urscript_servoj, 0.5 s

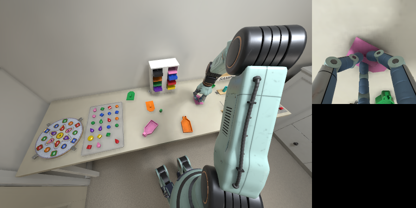R joints 35 28 99 10 44 -23, 397 -292 21, 1 0 -100, 95 -32 1, 8, tips 0 -10 146, 12 7 146, -11 6 147. Torso joints 170. Base. Camera 49 183 612, 57 -22 -79, -37 -93 0
servoj([0.6160, 0.4801, 1.7294, 0.1701, 0.7759, -0.3985])
rq_move(240)
set_thumb([0.000, -0.010, 0.146])
set_index([0.012, 0.007, 0.146])
set_middle([-0.011, 0.006, 0.147])
set_torso([0.170])
set_base([0.000, 0.000, 0.0000])

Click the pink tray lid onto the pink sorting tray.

servoj([0.6184, 0.4118, 1.7190, 0.1583, 0.8549, -0.4141])
rq_move(255)
set_thumb([0.000, -0.003, 0.142])
set_index([0.001, 0.001, 0.140])
set_middle([0.001, -0.001, 0.140])
